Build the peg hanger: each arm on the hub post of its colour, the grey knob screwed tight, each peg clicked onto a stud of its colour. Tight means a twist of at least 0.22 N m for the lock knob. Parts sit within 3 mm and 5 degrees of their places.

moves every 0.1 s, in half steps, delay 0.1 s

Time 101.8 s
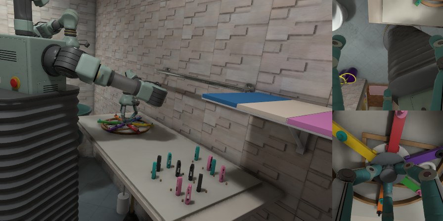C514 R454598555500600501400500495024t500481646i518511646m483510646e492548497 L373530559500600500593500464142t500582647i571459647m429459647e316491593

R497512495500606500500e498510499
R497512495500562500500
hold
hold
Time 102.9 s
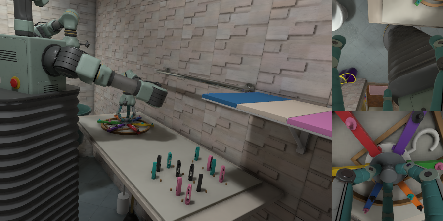C514 R454598554501600501413500550027t500479646i520512646m482511646e492548497 L373530559500600500593500464142t500582647i571459647m429459647e316491593

R497494497498410500500t500493500i506503500m494504500
R497496497500374500500i505502501m493505501
R496496499500358500500m494505501
R498496499500352500500t500498501m497501501
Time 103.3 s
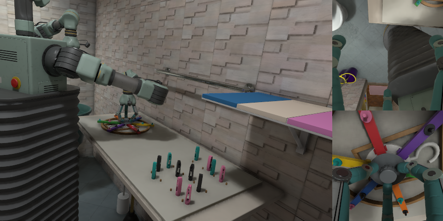C514 R454598554500600500400500506040t500472646i525514646m476514646e494543497 L373530559500600500593500464142t500582647i571459647m429459647e316491593

R498496499500350500500
R498496499500350500500
R498498499500350500500m501500500
R498498499500350500500
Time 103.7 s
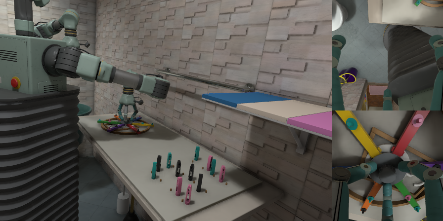C514 R454598554500600500428500431043t500471647i525514647m474514647e495537498 L373530559500600500593500464142t500582647i571459647m429459647e316491593

R498498499500350500500
R498498499500350500500
R498496499500350498500
R500498498500350498500
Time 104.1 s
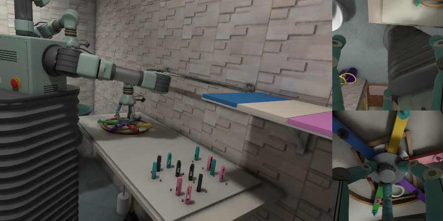C514 R453598554500600500491500400043t500471647i525514647m474514647e496533498 L373530559500600500593500464142t500582647i571459647m429459647e316491593

R498498499500350500500m500501500
R498498499500350500500
R498496499500350500500
R498496499500350500500
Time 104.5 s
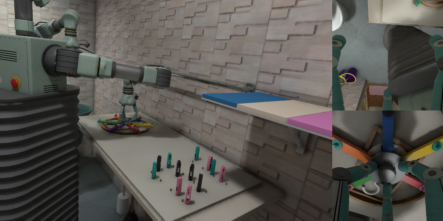C514 R454598554500600500567500425042t500471647i525514647m474514647e496528499 L373530559500600500593500464142t500582647i571459647m429459647e316491593

R498496499500350500500
R498498499500350500500
R498498500500350500500
R498498500500350500500
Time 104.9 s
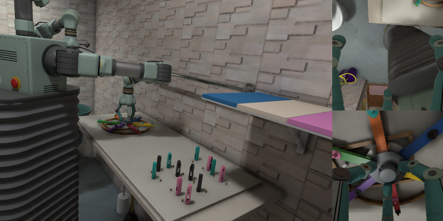C514 R454598554500600500600500498043t500471647i525514647m475515647e496523500 L373530559500600500593500464142t500582647i571459647m429459647e316491593

R498496500500350498500
R498496499500350498500
R498496499500358498500
R498498499500396500500
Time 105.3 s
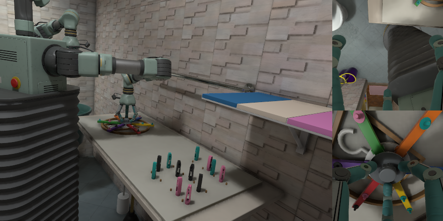C514 R454598554500600500570500572043t500471647i525514647m475515647e496518501 L373530559500600500593500464142t500582647i571459647m429459647e316491593

R498498499500440500500
hold
hold
hold
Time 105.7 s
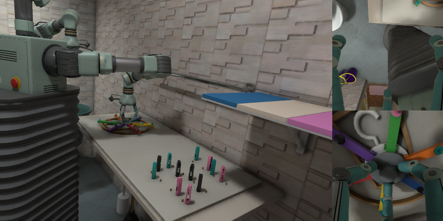C514 R454598554500600500530500595043t500471647i525514647m475515647e495516502 L373530559500600500593500464142t500582647i571459647m429459647e316491593

hold
R498498499t500506500i496498500m504497500
R497500497
Rt500506500i496498500m504497500
Rt500506500i496498500m505497500
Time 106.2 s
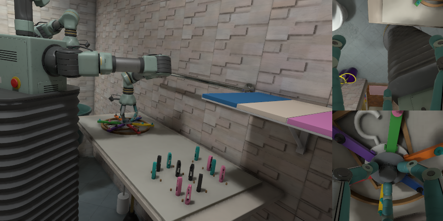C514 R454598554500600500530500595036t500475647i523513647m477513647e495516502 L373530559500600500593500464142t500582647i571459647m429459647e316491593

R498504499500500500500t500506500i496498500m505498500
R498508500t500506500i496497500m505498500
R498512500t500506500i500500499m500500499
R498514500500508500500t500507499i500500499m500500499
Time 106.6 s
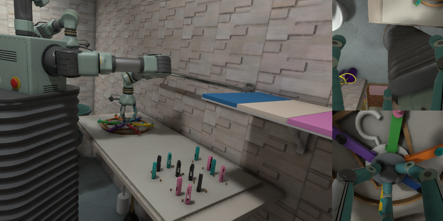C514 R453598554500600500530500595029t500479648i520512647m480511647e495516502 L373530558500600500593500464142t500582647i571459647m429459647e316491593

R498516500500546500500t500505498i495497498m506497498
R500514502502590500500t500510495i487492494m514492494
R500514502502626500500t500515492i480488490m520488490
R500514500502644500500t500516492i479488489m521488489
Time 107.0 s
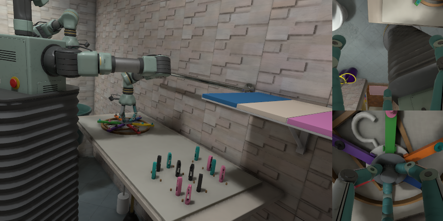C514 R453598554500600500547501588027t500481647i520512646m480511646e495517502 L373530558500600500593500464142t500582647i571459647m429459647e316491593

R500512500502652500500i480489490
R500512500501654498500
R500512500500654498500
R502512500500654498500
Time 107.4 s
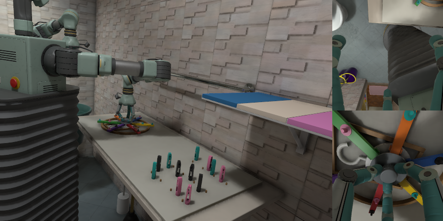C514 R453598554500600500596500529025t500482646i519511646m482511646e496522501 L373530558500600500593500464142t500582647i571459647m429459647e316491593

R501512498500654500500
R501512498500654500500
R501512498500654500500
R501512496500652498500
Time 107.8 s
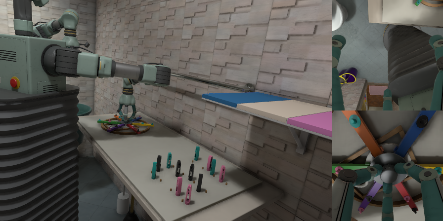C514 R453598554500600500586500449025t500482646i519511646m482511646e496527500 L373530559500600500593500464142t500582647i571459647m429459647e316491593

R501512496500654498500
R501512496500654498500
R501512496500654500500
R501510494500654500500
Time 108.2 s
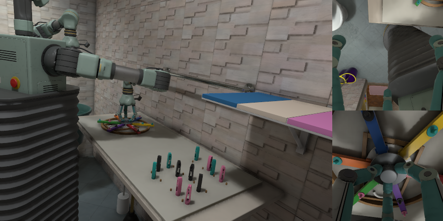C514 R453598555500600501520501402025t500482646i520510646m482511646e496532499 L373530559500600500593500464142t500582647i571459647m429459647e316491593

R501510494498654500500
R499510494498654500500
R499510494498654500500
R499510494500652500500
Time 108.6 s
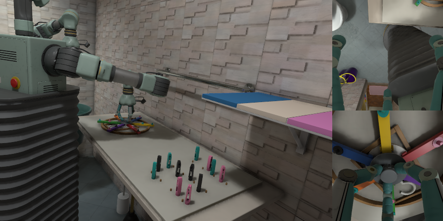C514 R454598555500600500433500426025t500482646i520510646m482511646e495539498 L373530559500600500593500464142t500582647i571459647m429459647e316491593

R497510495500652500500
R497510495500652500500
R497510495500654502500
R497510495500646502500
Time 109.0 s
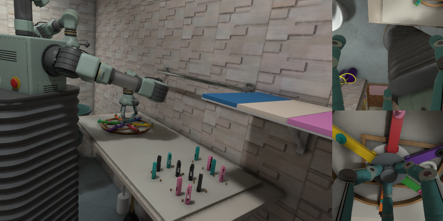C514 R454598554501600500400501499025t500482646i520510646m482510646e493545497 L373530558500600500593500464142t500582647i571459647m429459647e316491593

R495510495500608502500
R495510495498562500500
hold
R495510497
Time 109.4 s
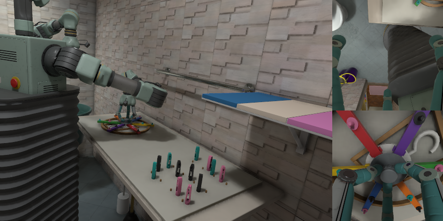C514 R454598554500600500414500551025t500482646i519510646m482510646e492549496 L373530558500600500593500464142t500582647i571459647m429459647e316491593

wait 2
R495508497t500508497i489495496m510494496
R495504497t500499500i499500500m501500500
R495500497t500498500i501501500m499501500
R495494497500494500500t500497500i502501500m498502500
R495494497500454500500t500497500i503502500m497502500
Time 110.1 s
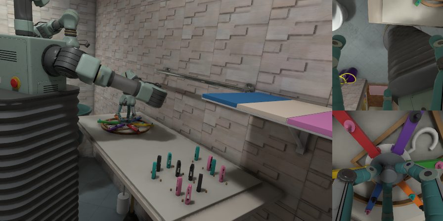C514 R454598554500600500415500553028t500480646i521511646m481511646e492549497 L373530559500600500593500464142t500582647i571459647m429459647e316491593

R495494497500410500500t500492500i506504500m494504500
R497494497500374500500t500492500i505503500m494504500
R497496497500358500500t500494500i502502500m497502500
R498496499500352500500
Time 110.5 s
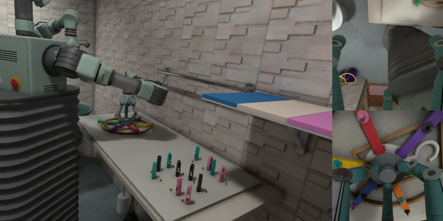C514 R453598554500600500402500519040t500473646i525514646m476514646e493546497 L373530559500600500593500464142t500582647i571459647m429459647e316491593

R498498499500350500500
R498496500500350500500
R498498499500350500500
R498496499500350500500
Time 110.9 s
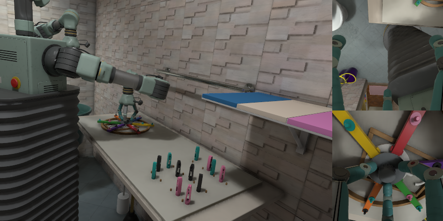C514 R454598554500600500418500442043t500471646i525514646m475515646e495539497 L373530559500600500593500464142t500582647i571459647m429459647e316491593

R498496499500350500500
R498496499500348500500
R498498499500348500500
R498498499500350500500
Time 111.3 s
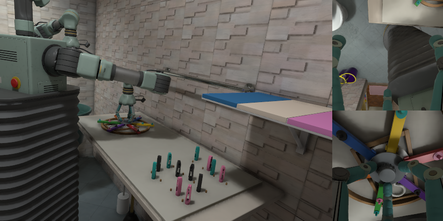C514 R453598554500600500498500400043t500471646i525514646m475515646e496532498 L373530559500600500593500464142t500582647i571459647m429459647e316491593

R500498498500350500500
R498496499500350500500
R498496499500350500500
R498496499500350500500
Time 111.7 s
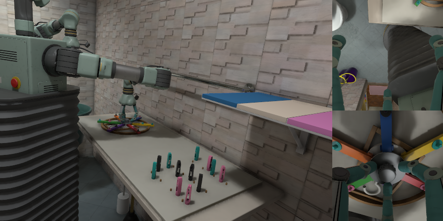C514 R454598554500600500572500430043t500471646i525514646m475515646e496527499 L373530559500600500593500464142t500582647i571459647m429459647e316491593

R498496499500350500500
R498496499500348500500
R498498499500348500500
R498498499500348500500
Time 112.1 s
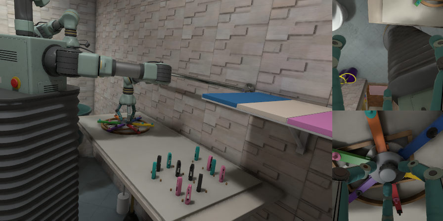C514 R454598554500600500600500495043t500471646i525514646m475515646e496524500 L373530559500600500593500464142t500582647i571459647m429459647e316491593

R498498499500350500500
R498496499500350500500
R498496499500358500500
R498496499500394498500
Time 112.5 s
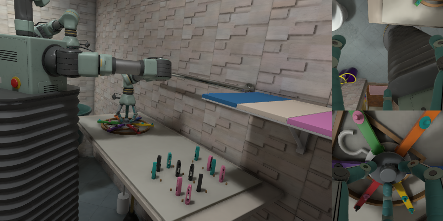C514 R454598554500600500571500570043t500471646i525514646m475515646e496519501 L373530559500600500593500464142t500582647i571459647m429459647e316491593

hold
hold
R498498499500494500500
hold
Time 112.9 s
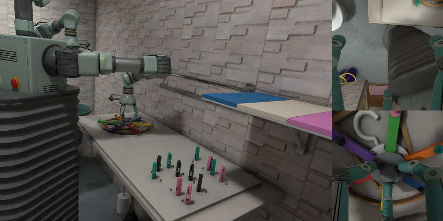C514 R454598554500600500533500595043t500471646i525514646m475515646e495516502 L373530559500600500593500464142t500582647i571459647m429459647e316491593

hold
R498500499t500504500i497498500m503498500
R498502499
Rt500504501i497498501m503498501
Rt500504500i497498500m503498500
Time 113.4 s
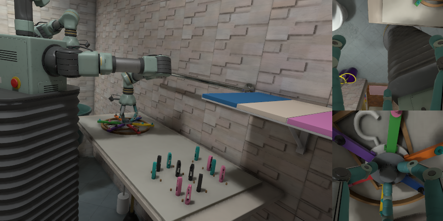C514 R454598554500600500532500595037t500474646i523513646m477513646e495517502 L373530559500600500593500464142t500582647i571459647m429459647e316491593

R498504499t500505500i496498500m504498500
R498508500t500506500i496498500m504497500
R498510500i496498500m504498500
R500514500500508500500t500506500i501500500m501499500
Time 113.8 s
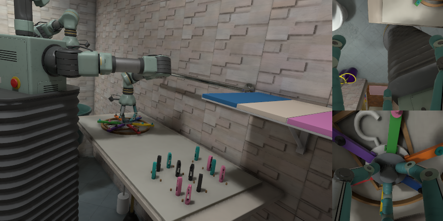C514 R453598554500600500533500595031t500477647i521512647m480512646e495517502 L373530558500600500593500464142t500582647i571459647m429459647e316491593

R500514500500546500500i501500500m500500499
R500514500500590500500t500507499
R500514502501626498500t500507499
R500514502501644498500t500507499
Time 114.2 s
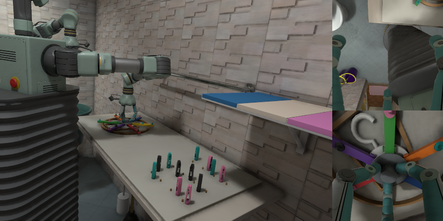C514 R453598554499600499556501583031t500478647i521513647m480512646e495519502 L373530558500600500593500464142t500582647i571459647m429459647e316491593

R502514501503652497500t500507499m499500500
R504514501501654498500t500507499
R504514499501654496500t500507499
R506514499501654496500t500508499
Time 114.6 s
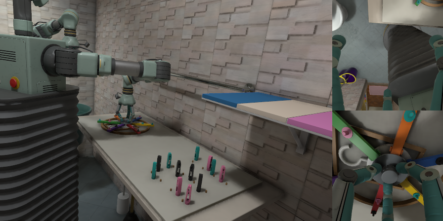C514 R452598554499600499596502526031t500480648i521513647m479513646e496523501 L373530558500600500593500464142t500582647i571459647m429459647e316491593

R505514497499654496500
R507514494499654496500t500507499
R507514494497654497500t500508499
R506514492497654497500t500508499
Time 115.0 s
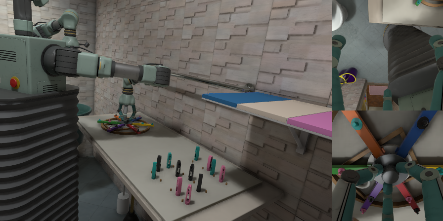C514 R452598555499600501579502439029t500483648i522512647m478513647e496529499 L373530559500600500593500464142t500582647i571459647m429459647e316491593

R506514490498654499500t500504498i498499499m501499499
R505516488496654499500t500509495i491495496m508495497
R503514487496654499500t500514492i483491492m515491493
R501512487494654499500t500518491i480489490m519489491
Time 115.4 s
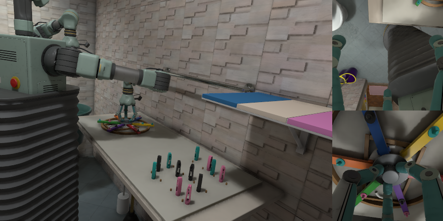C514 R453598555499600502518502402027t500484647i521511646m479512646e496533498 L373530559500600500593500464142t500582647i571459647m429459647e316491593

R499512488496654501500t500517492i482490491m518490491
R497512488496654501500i482491491
R495512489497654503500
R493512489497654503500i481491491
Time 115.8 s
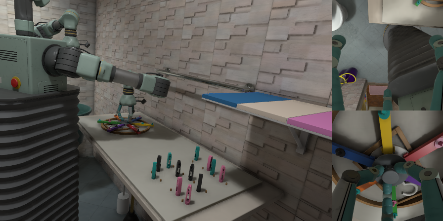C514 R454598555501600502440502420024t500485647i520510646m480511646e495539497 L373530559500600500593500464142t500582647i571459647m429459647e316491593

R491512490497654503500
R490512492497652503500
R490512494497652505500
R488510495499644504500e487540499
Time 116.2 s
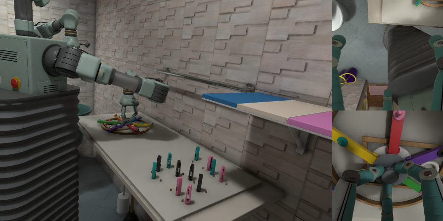C514 R455598554502600501400502491024t500485647i520510646m480511646e494544496 L373530558500600500593500464142t500582647i571459647m429459647e316491593

R489510496499606504500e490528500
R489510498499562502500
hold
hold
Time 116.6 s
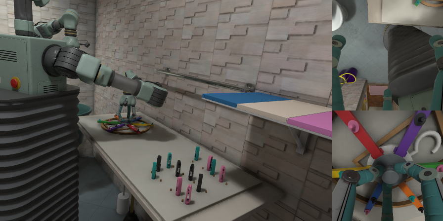C514 R455599554501600500416501554024t500485647i520510646m480511646e492548497 L373530558500600500593500464142t500582647i571459647m429459647e316491593

hold
hold
R490508500t500509496i490495496m509495496
R490506500t500499500i499500500m501500500
R490500500t500498500i501501500m499501500
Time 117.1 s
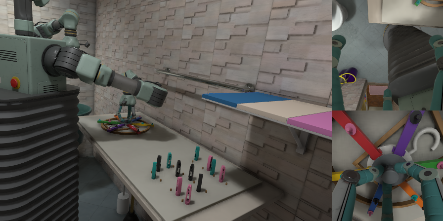C514 R454599554501600499417502556024t500485647i520509646m480510646e492548497 L373530558500600500593500464142t500582647i571459647m429459647e316491593

R492496500501492504500t500498500i502502500m498502500
R494494499500458502500t500497500i503503500m497502500
R496494499500416502500t500489500i507505500m493504500
R496496499502382501500t500487499i505504500m495504500
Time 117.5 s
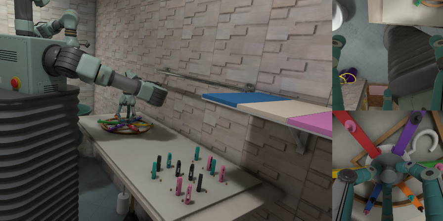C514 R454598554500600499409501541035t500478647i524512646m476513646e493547497 L373530559500600500593500464142t500582647i571459647m429459647e316491593

R498496499500366502500i502503500m498502500
R498496499500362500500t500497500i499501501m501500501
R498496499500360500500m501500501
R498496499500360500500t500502500
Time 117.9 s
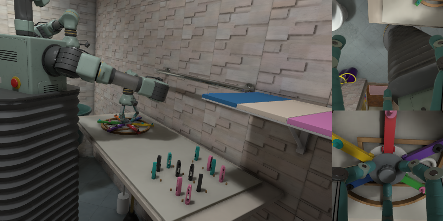C514 R454598554500600500403500478045t500469646i526515646m474515646e494542497 L373530559500600500593500464142t500582647i571459647m429459647e316491593

R498498499500360500500
R498498499500360500500t500501500
R498498499500360500500
R498496499500360500500
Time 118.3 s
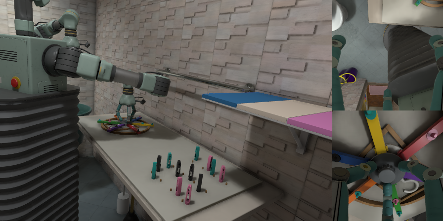C514 R453598554500600500446500416043t500470646i526514647m474515647e495537498 L373530559500600500593500464142t500582647i571459647m429459647e316491593

R498496499500360500500
R498496499500360500500
R498496499500360500500
R498498499500360500500
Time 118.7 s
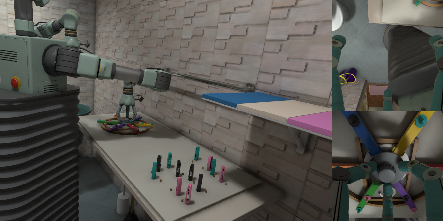C514 R453598554500600500519500402043t500471646i526514647m474515647e496532499 L373530559500600500593500464142t500582647i571459647m429459647e316491593

R498498499500360500500
R498498499500360500500
R498496499500360500500
R498496499500360500500
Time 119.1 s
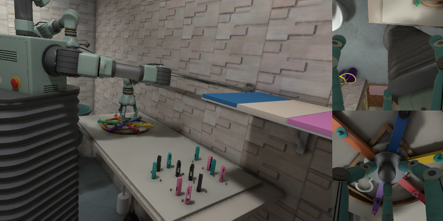C514 R453598554500600500587500451043t500471646i526514647m474515647e496526500 L373530559500600500593500464142t500582647i571459647m429459647e316491593

R498496499500360500500
R498496499500360500500
R498498499500360500500
R498498499500360500500
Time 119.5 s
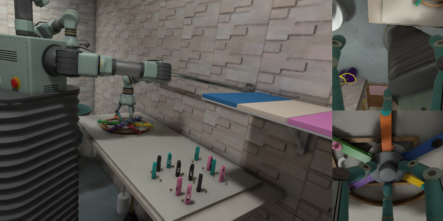C514 R453598554500600500597500525043t500471646i526514647m474515647e496521501 L373530559500600500593500464142t500582647i571459647m429459647e316491593

R498498500500360500500
R498496499500360500500
R498496499500366500500
R498496499500402500500
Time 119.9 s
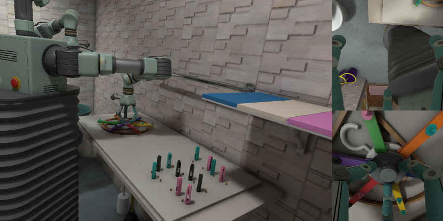C514 R454598554500600500560500580043t500471646i526514647m474515647e496518501 L373530559500600500593500464142t500582647i571459647m429459647e316491593

hold
R498498499500478498500
hold
hold
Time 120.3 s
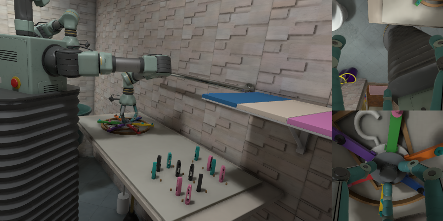C514 R454598554500600500531500595043t500471646i526514647m474515647e495516502 L373530559500600500593500464142t500582647i571459647m429459647e316491593

R498496499500500500500
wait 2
R498502499t500505500i495497500m505497500
R498504499
R498506499t500505500i495497500m505497500
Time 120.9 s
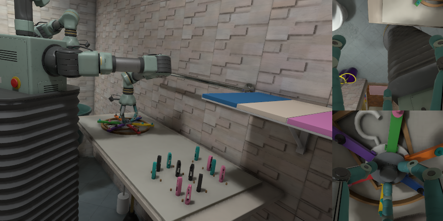C514 R453598554500600500530500595037t500474647i523513647m477513647e495516502 L373530559500600500593500464142t500582647i571459647m429459647e316491593

Rt500505500i495497500m505497500
R500508498t500505500i495497500m505497500
R499512496t500505500i494497500m505497500
R501514496t500499500m503499500
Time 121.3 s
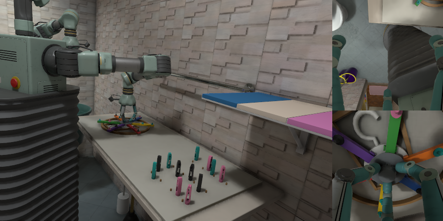C514 R453598554500600501530499595030t500477647i521511647m480511647e495516502 L373530558500600500593500464142t500582647i571459647m429459647e316491593

R499518496498508500500i494497499m501500499
R501518496498544500500t500504499i495498498m505497498
R499518496498588500500t500511496i488494494m512494494
R501516496498624500500t500516494i482490491m519490491
